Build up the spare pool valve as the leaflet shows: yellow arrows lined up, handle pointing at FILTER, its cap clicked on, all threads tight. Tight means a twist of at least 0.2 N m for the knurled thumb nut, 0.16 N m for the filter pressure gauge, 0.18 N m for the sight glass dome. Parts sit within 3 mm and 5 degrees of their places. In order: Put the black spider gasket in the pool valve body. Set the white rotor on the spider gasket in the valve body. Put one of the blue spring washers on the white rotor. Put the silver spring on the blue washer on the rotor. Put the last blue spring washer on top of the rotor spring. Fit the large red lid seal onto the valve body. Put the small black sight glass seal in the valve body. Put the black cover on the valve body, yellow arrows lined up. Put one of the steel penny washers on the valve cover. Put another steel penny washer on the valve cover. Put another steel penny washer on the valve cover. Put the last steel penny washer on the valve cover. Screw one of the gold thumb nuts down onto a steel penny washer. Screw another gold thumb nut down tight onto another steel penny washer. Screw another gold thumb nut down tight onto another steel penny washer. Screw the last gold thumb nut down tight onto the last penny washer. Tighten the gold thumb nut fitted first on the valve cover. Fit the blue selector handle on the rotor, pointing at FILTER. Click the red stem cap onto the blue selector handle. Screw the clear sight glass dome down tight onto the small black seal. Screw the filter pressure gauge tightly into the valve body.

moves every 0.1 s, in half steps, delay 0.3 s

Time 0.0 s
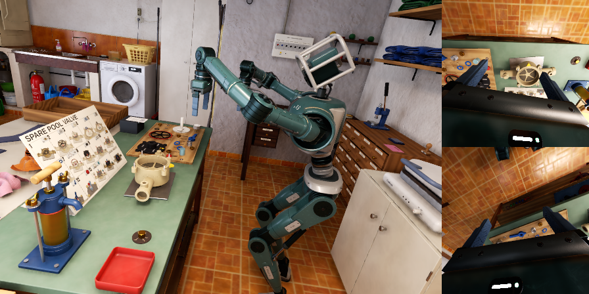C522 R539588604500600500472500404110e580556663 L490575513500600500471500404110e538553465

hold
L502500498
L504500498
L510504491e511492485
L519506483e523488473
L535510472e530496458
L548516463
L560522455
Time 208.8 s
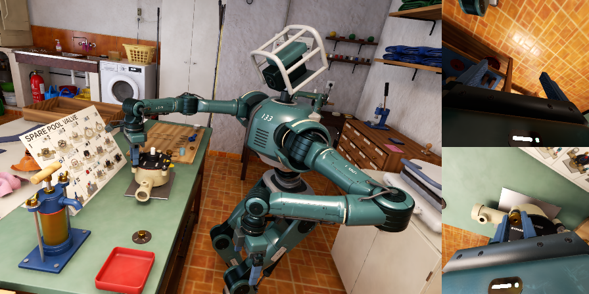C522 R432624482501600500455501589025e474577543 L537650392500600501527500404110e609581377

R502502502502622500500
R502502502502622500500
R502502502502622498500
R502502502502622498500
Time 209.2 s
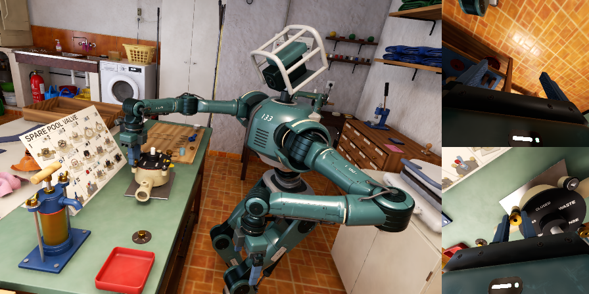C522 R432624482501600499541500591025e474577544 L537650392500600501527500404110e609581377

R502502502502620498500
R502502502502608498500
R502502502502588498500
R502502502502552498500
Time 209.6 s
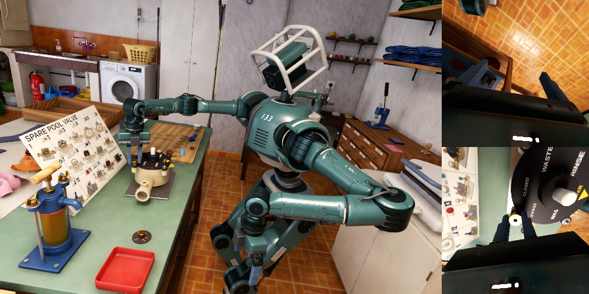C522 R432624482501600499597499526025e473578544 L537650392500600501527501404110e609581377

hold
hold
hold
R502502502500464498510
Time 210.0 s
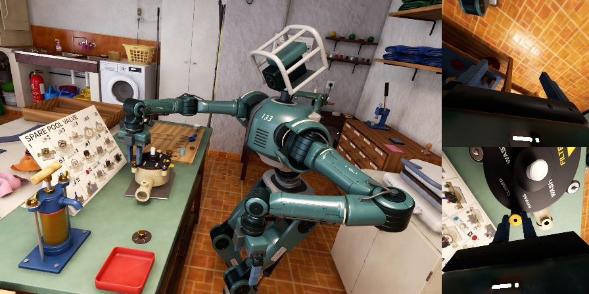C522 R432624482501600500597499474025e473578544 L537650392500600501527501404110e609581377

R502502502500426498509
R500500500500400500500
R500498498500388500500
R500500498498384500500
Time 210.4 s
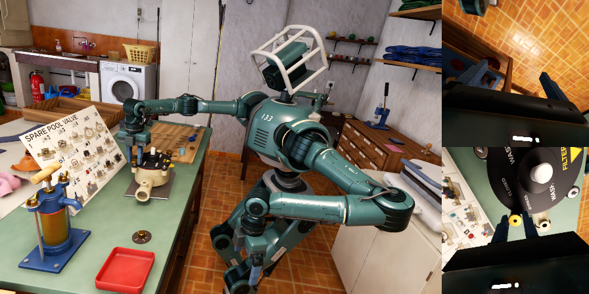C522 R432624482502600500600498490033e473578544 L537650392500600501527500404110e609581377

R500500500498382500500
R498500500498382500500
R498498500500382500500
R500498500500382500500
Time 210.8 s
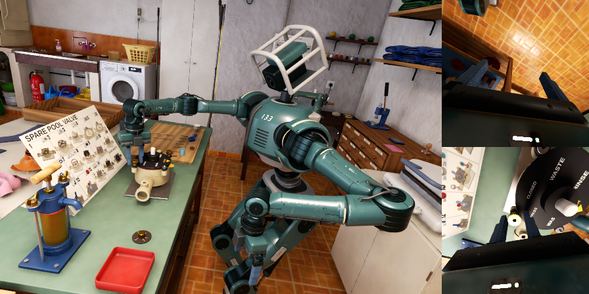C522 R432624482502600500576499565034e474578544 L537650392500600501527501404110e609581377

R500500500498382500500
R500500500498382500500
R500500500498382500500
R500500498498382500500
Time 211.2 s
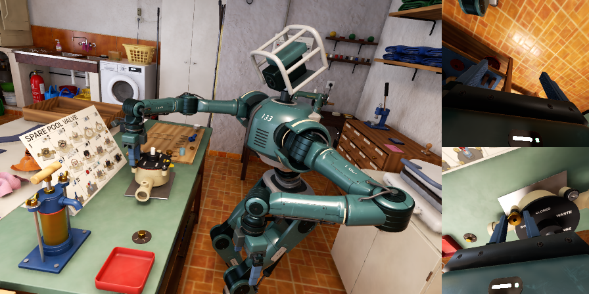C522 R432624482502600500501500600034e474577544 L537650392500600501527500404110e609581377

R500500500498382500500
R500500500500382500500
R500500500500382500500
R500500500498382500500
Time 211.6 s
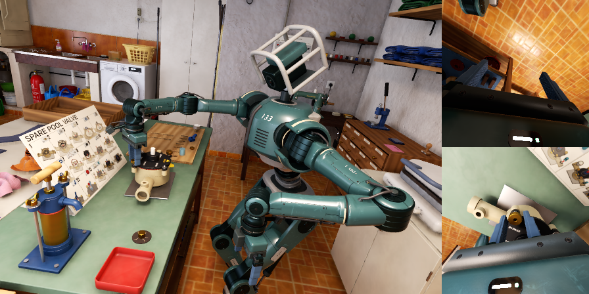C522 R432624482501600500425501566034e473577544 L537650392500600501527500404110e609581377

R500500500498382500500
R500500500500380500500
R500500500500382500500
R500500500500382500500
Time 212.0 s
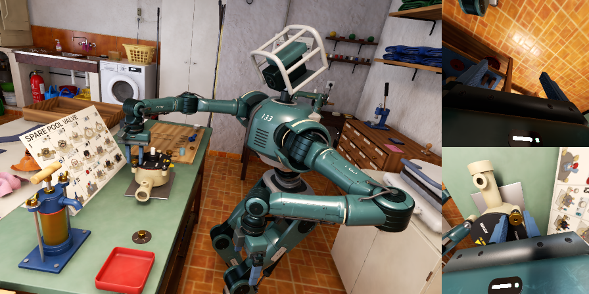C522 R432624482501600500401501487034e473576544 L537650392500600501527501404110e609581377

R500500500498382500500
R500500500498382498500
R498500500500382498500
R500500500500382500500
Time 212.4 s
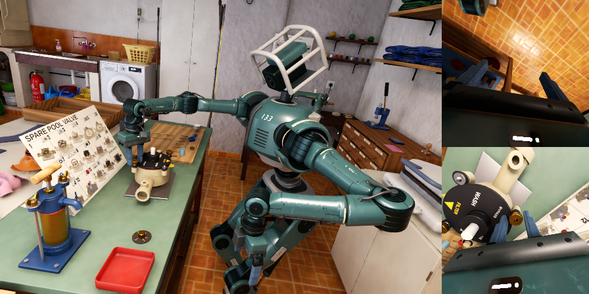C522 R432624482501600500445501417034e473576544 L537650392500600501527500404110e609581377

R500500500498384500500
R500500502498396500500
R500500500500420500480
R500500500500486500500
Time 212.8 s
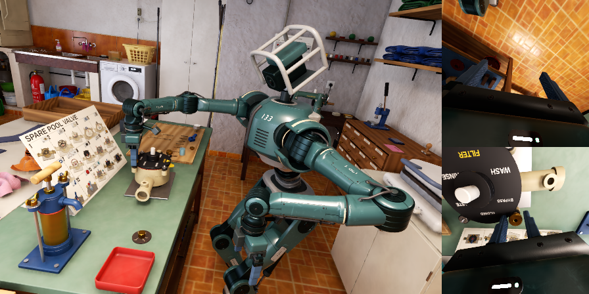C522 R432624482501600500526500404034e474575544 L537650392500600501527501404110e609581377

R500500500500550500500
R500500500500594500500
R500500500502612500500
R500500500502618500500
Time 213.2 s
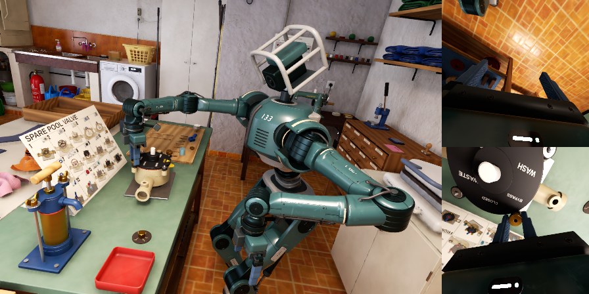C522 R432624482502600500557499418025e473575544 L537650392500600501527501404110e609581377

R500500502502618500500
R500500502502618500500
R500500502502618500500e500508500
R500500502502618500500
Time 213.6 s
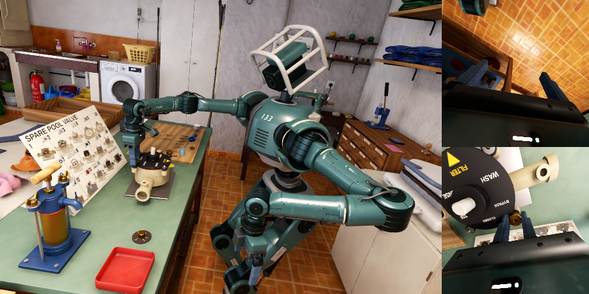C522 R432624482502600500481500402024e474575544 L537650392500600501527501404110e609581377

R500500502502620500500
R500500502502618500500
R500500502502618500500
R502500502502618500500
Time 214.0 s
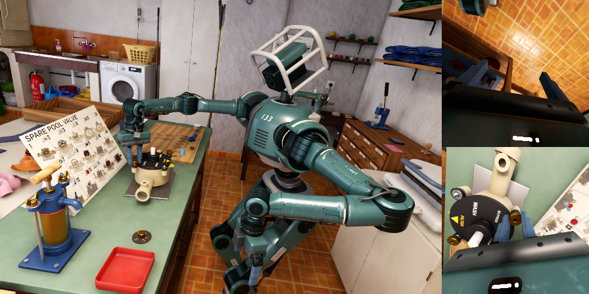C522 R432624482501600500414501450024e473576544 L537650392500600501527500404110e609581377

R502500502502618500500
R502500502502620500500
R500500502502618500500
R500500502502618500500
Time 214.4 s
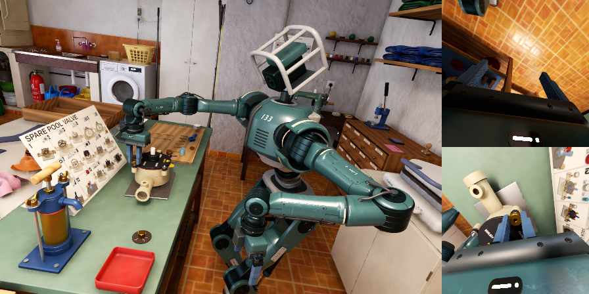C522 R432624482501600500405501533023e473577544 L537650392500600501527501404110e609581377

R500500502502618500500
R500500502502618498500
R500500502502618498500
R500500502502618500500
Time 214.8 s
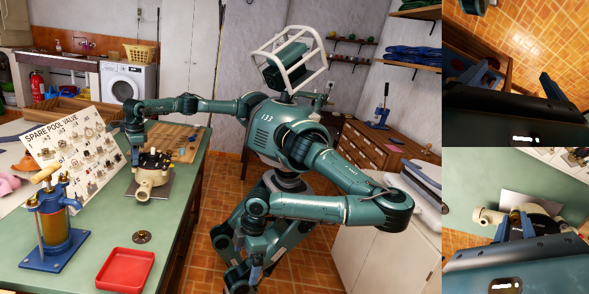C522 R432624482501600499463501593023e473577544 L537650392500600501527501404110e609581377

R500500502502620500500
R500500502502620500500
R500500502502618498500
R500500502502618498500
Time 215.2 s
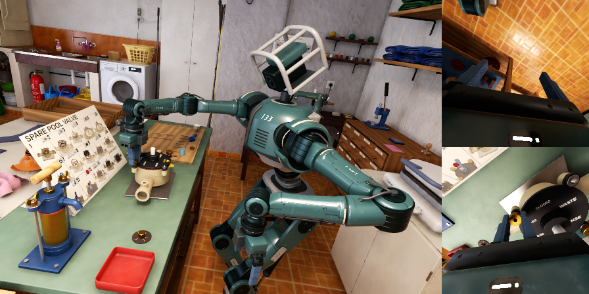C522 R432624482501600499545500589023e473577544 L537650392500600501527501404110e609581377

R502500502504616498500e502510494 Le500498500
R502500502502602498500
R502500502502586498500
R502500502502550498500
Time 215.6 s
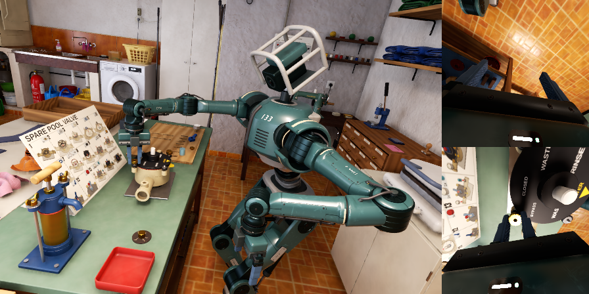C522 R432624482501600500599499514023e473579544 L537650392500600501527501404110e609581377

hold
R502500502500502500500
hold
hold
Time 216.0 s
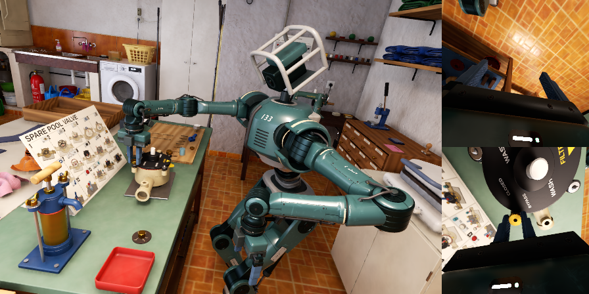C522 R432624482501600500597499474023e474579543 L537650392500600501527501404110e609581377

R502500502500464498511
R502500502500426498500
R500500500500400500500
R500500498500388502500
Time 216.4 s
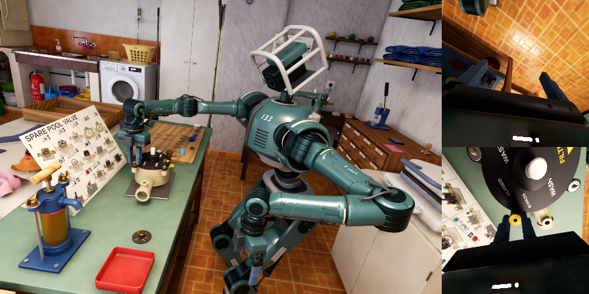C522 R432624482501600500597499476024e474579544 L537650392500600501527501404110e609581377

R500500498498382500500
R500500498498384500500
R500500500498384500500
R500500500500382500500
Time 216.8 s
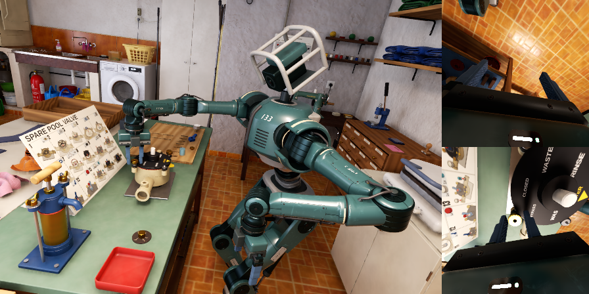C522 R432624482501600500588499547034e474579544 L537650392500600501527500404110e609581377

R500500500500382500500
R500500498498382500500
R500498500498382500500
R500498500498382500500
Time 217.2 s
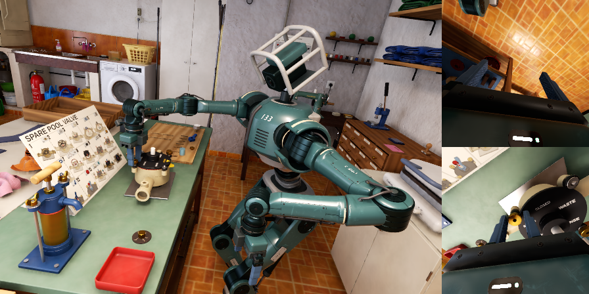C522 R432624482502600500522499597034e474578544 L537650392500600500527500404110e609581377

R500500500500382500500
R498500500500382500500
R500500500498382500500
R500500500498380500500
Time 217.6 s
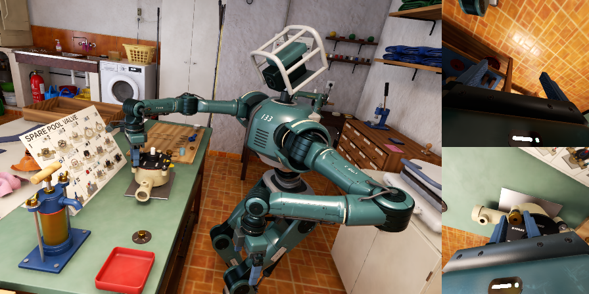C522 R432624482502600500441501581034e474577544 L537650392500600501527500404110e609581377

R500502500498382500500
R500500500500382500500
R500500500500384500500
R500500500498382500500
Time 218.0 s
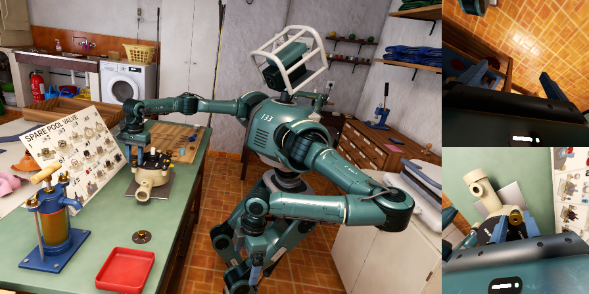C522 R432624482501600500400501508034e473577544 L537650392500600500527500404110e609581377

R500500500498382498500
R500500500500382500500
R500500500500382500500
R500500500500382500500
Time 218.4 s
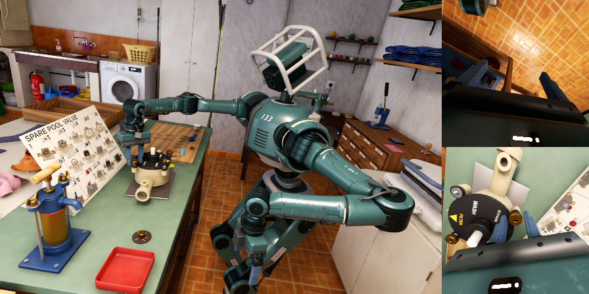C522 R432624482501600500428501430034e473576544 L537650392500600501527501404110e609581377

R500500500498382500500
R500500500498386500500
R500500502500396500500
R500500500500420500480
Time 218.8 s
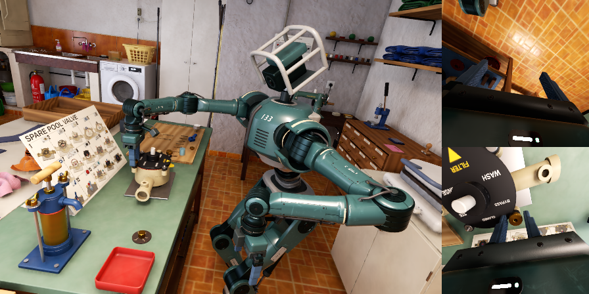C522 R432624482501600500506500400034e474576544 L537650392500600501527500404110e609581377

R500500500500486500500
R500500500500552500500
R500500500502594500500
R500500500502612500500
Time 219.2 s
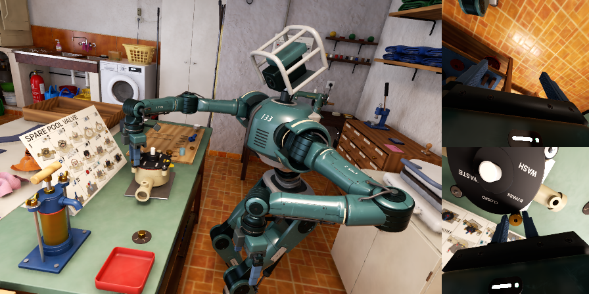C522 R432624482501600500565499424025e473576544 L537650392500600501527500404110e609581377

R500500500502616500500
R500500500502618500500
R500500502502618500500
R500500502502620500500
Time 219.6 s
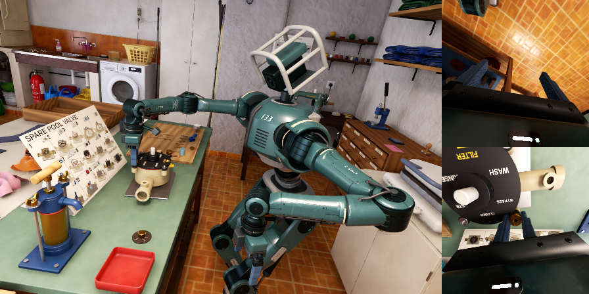C522 R432624482501600500503500400023e474576544 L537650392500600501527500404110e609581377

R500500502502620500500
R500500502502618500500
R500500502502618500500
R500500502502618498500
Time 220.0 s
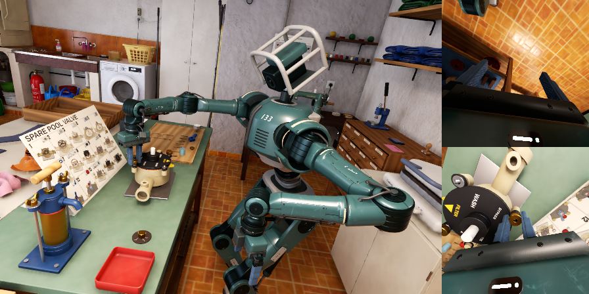C522 R432624482501600499426501432023e473576544 L537650392500600501527501404110e609581377

R500500502502620498500
R500500502502618498500e500508498
R500500502502620498500
R502500502502618498500
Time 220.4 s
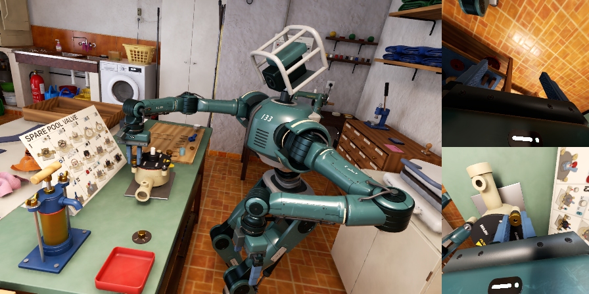C522 R432624482501600499401501511023e473576544 L537650392500600501527501404110e609581377

R502500502502618500500
R502500502502618500500
R502500502502618498500
R502500502502618498500
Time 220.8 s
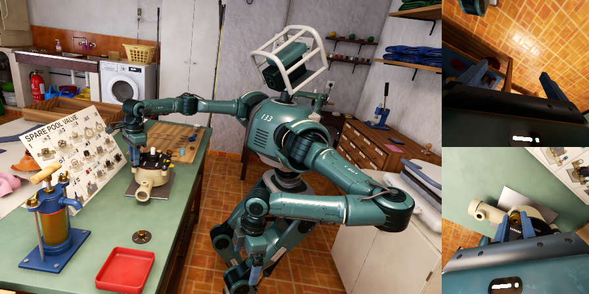C522 R432624482501600499444501583023e473577544 L537650392500600501527501404110e609581377

R502500502502618498500
R502500500502618498500
R502500500502620498500
R502500500502618498500
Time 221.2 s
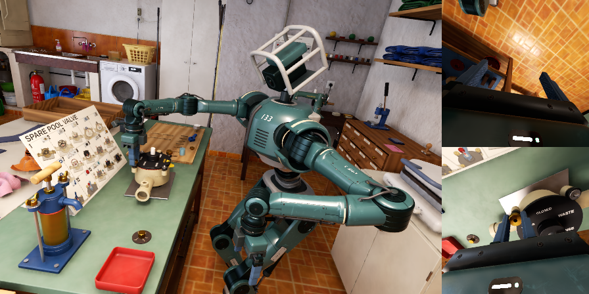C522 R432624482501600499525501597023e473578544 L537650392500600501527501404110e609581377

R502500500502618498500
R502500500502616498500
R502500500502604498500
R500500500502584498500
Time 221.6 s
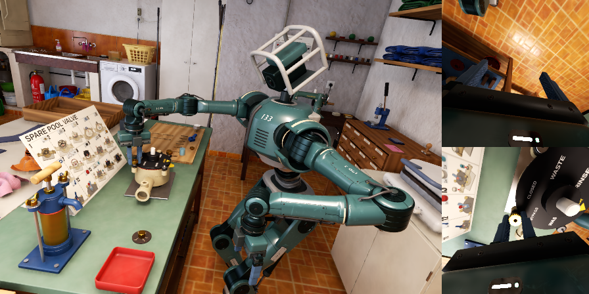C522 R432624482501600499590499544023e473578544 L537650392500600500527500404110e609581377

R500500500502550498500
hold
R500500500500504500500
hold
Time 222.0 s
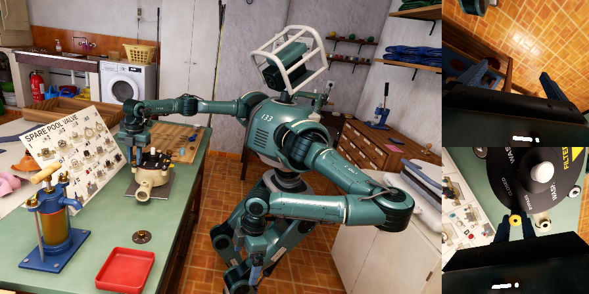C522 R432624482501600500597499477023e473578544 L537650392500600500527500404110e609581377

hold
R500500500500464500511
R500500500500426500500
R500500500498400500500
R500500500498390500500
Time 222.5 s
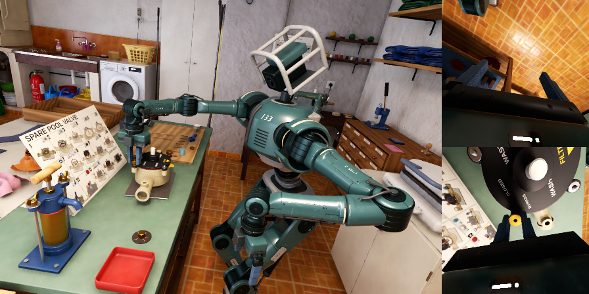C522 R432624482501600500596499473023e474578543 L537650392500600501527500404110e609581377

R500500500500382500500
R500500500500382500500
R500500498498380500500
R500500500498382500500
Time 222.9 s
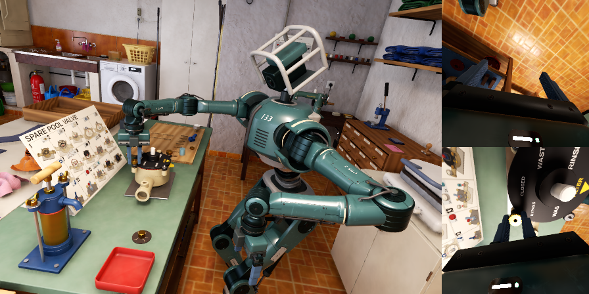C522 R432624482501600500593499537028e473578544 L537650392500600501527500404110e609581377

R500498500498382500500
R500498500500382500500
R500500500500382500500
R500500500498382500500
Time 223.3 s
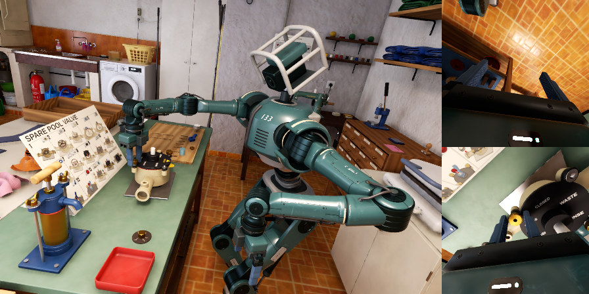C522 R432625482501600500533500594034e473577544 L537650392500600501527500404110e609581377

R500500500498382500500
R500500500500382500500
R500502500500382500500
R500500500498382498500
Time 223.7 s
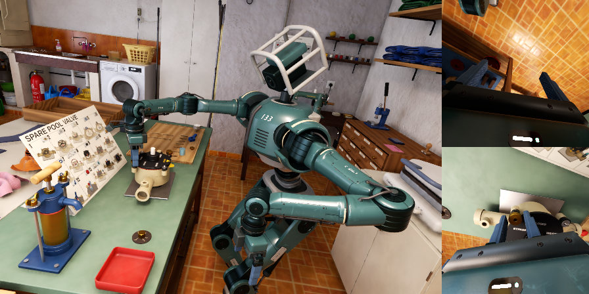C522 R432624482501600500450501587034e473577544 L537650392500600501527501404110e609581377

R500500500498382498500
R500500500498382500500
R500500500498382500500
R500500500500382500500
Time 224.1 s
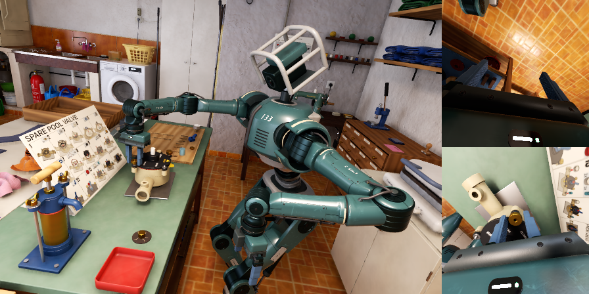C522 R432624482502600500402502519034e474576544 L537650392500600501527501404110e609581377

R500500500500382500500
R500500500498382500500
R500500502498382500500
R500500500498382500500
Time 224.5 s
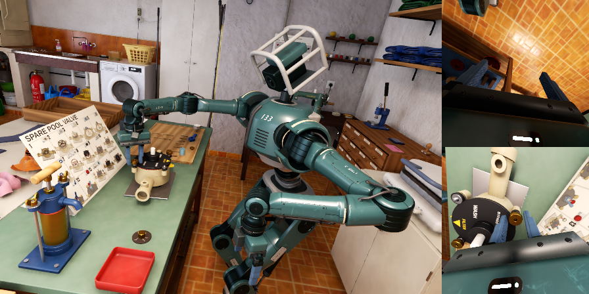C522 R432624482502600500421501438034e474576544 L537650392500600500527500404110e609581377

R500500500500382500500
R500500500500384500500
R500500500500396500500
R500500500498420500480
